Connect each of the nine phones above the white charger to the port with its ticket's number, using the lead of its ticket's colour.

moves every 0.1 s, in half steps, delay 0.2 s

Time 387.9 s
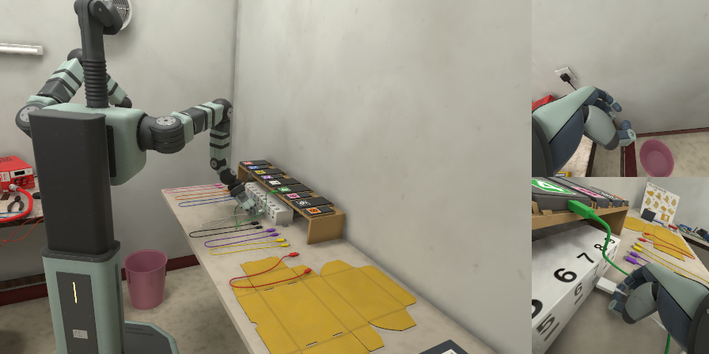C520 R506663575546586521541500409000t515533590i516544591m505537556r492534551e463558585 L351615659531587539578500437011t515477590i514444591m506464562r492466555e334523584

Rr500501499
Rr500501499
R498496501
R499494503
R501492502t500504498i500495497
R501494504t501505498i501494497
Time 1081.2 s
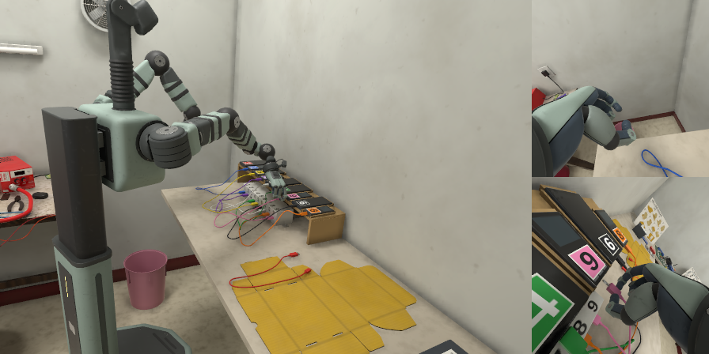C520 R525638563504600493542492409002t517528591i519547592m506538553r492536547e472560546 L430614644533587537574500433011t515477590i515444592m505463562r491466555e401519589

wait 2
R499498497
hold
R499496497
hold
R499498494
hold
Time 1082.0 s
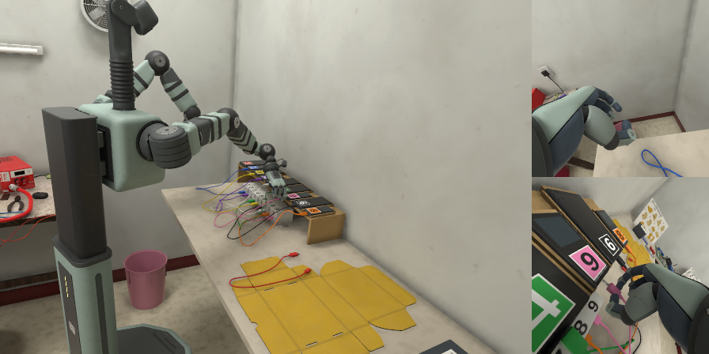C520 R525638563504600493542492409002t517528591i519547592m506538553r492536547e472561547 L430614644533587537574500433011t515477590i515444592m505463562r491466555e401519589

hold
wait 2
R499500497
hold
hold
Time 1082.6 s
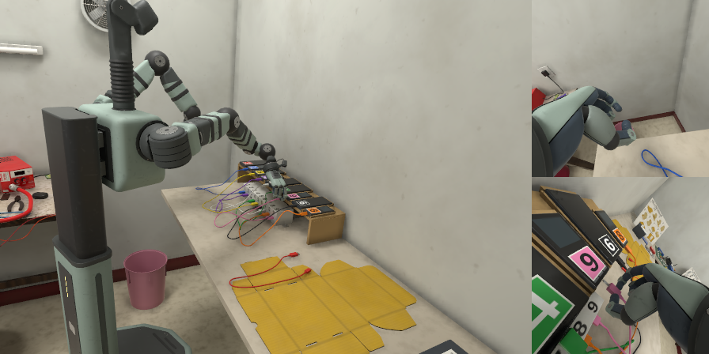C520 R525638563504600493542492409002t517528591i519547592m506538553r492536547e472560546 L430614644533587537574500433011t515477590i515444592m505463562r491466555e401519589

hold
R500498496
R502498497
hold
R501498498
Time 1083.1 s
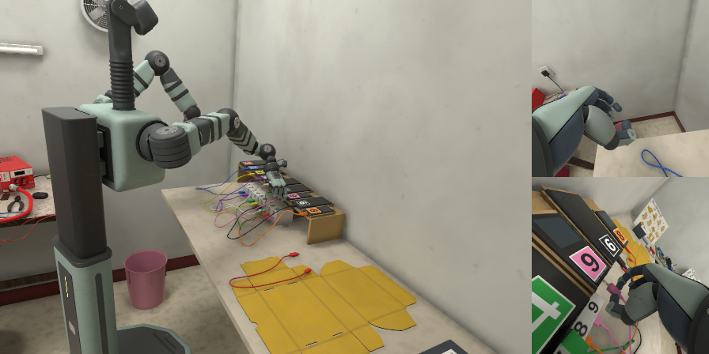C520 R526638563504600493542492409002t517528591i519547592m506538553r492536547e472561547 L429614644533587537574500433011t515477590i515444592m505463562r491466555e401519589

hold
hold
R501498498
hold
hold
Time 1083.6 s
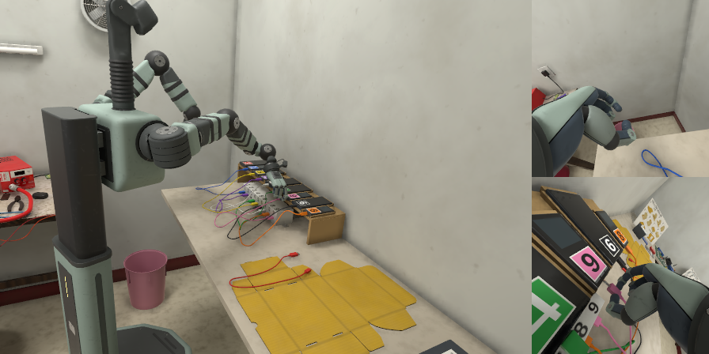C520 R526638563504600493542492409002t517528591i519547592m506538553r492536547e472561547 L429614644533587537574500433011t515477590i515444592m505463562r491466555e401519589

R499498497
R497498498
R496498495
hold
R497500493
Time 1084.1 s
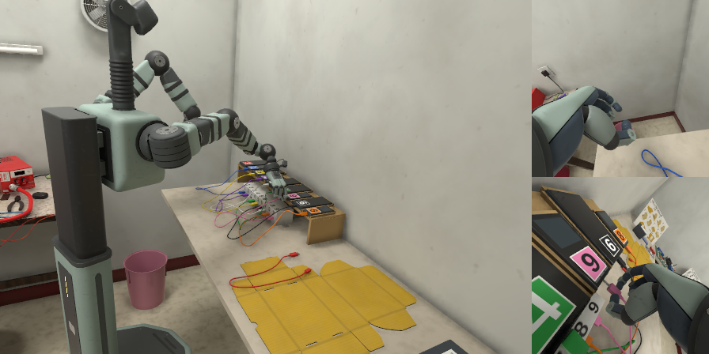C520 R526638563504600493542492409002t517528591i519547592m506538553r492536547e472561547 L430614644533587537574500433011t515477590i515444592m505463562r491466555e401519589

hold
hold
R501498498
hold
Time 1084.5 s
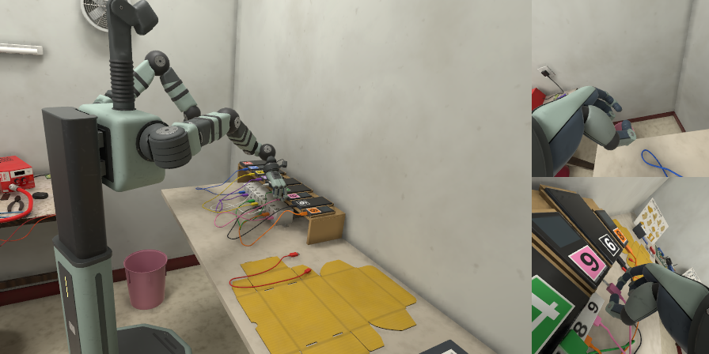C520 R525639562504600493542492409002t517528591i519547592m506538553r492536547e473560546 L430614644533587537574500433011t515477590i515444592m505463562r491466555e401519589

R501498498
R501498498
hold
hold
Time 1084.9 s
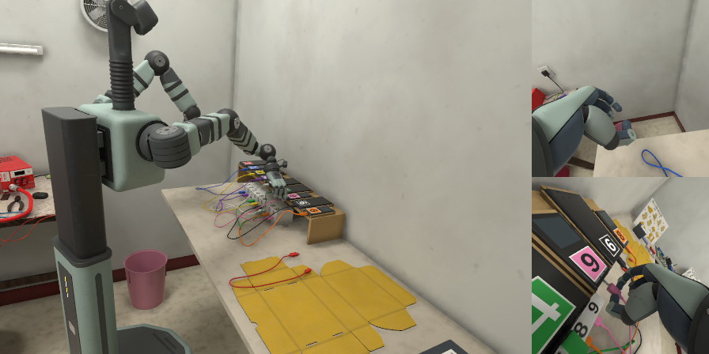C520 R526639562504600493542492409002t517528591i519547592m506538553r492536547e472561547 L429614644533587537574500433011t515477590i515444592m505463562r491466555e401519589

hold
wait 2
R498498496
hold
R496500495
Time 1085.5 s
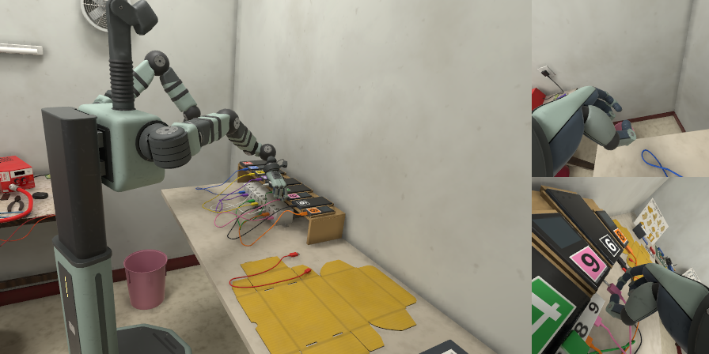C520 R526639563504600493542492409002t517528591i519547592m506538553r492536547e472561547 L429614644533587537574500433011t515477590i515444592m505463562r491466555e401519589

hold
R497498493
hold
R498500496
